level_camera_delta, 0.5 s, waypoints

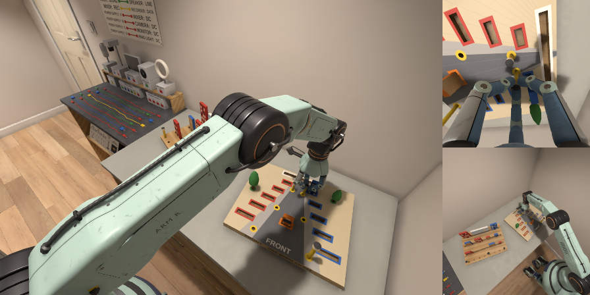R 295 603 449, 1 100 -3, 97 -1 25, 7, tips 0 -11 146, 10 6 146, -11 7 146. Base. Camera 683, -2 67 74, 100 3 0

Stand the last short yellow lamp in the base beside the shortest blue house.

R500512500500500500493t500512494i484493491m516491491
